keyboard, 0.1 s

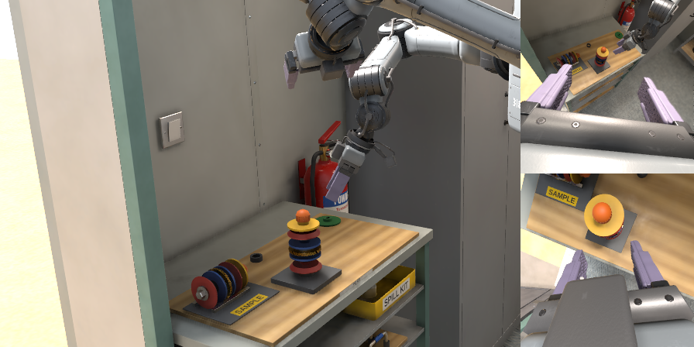R 135 590 1683, -49 87 2, 11 4 99, 64. L 86 222 1244, -8 54 84, 99 -9 14, 94. Base. Camera 835, -2 30 95, 100 7 0

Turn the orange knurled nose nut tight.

-
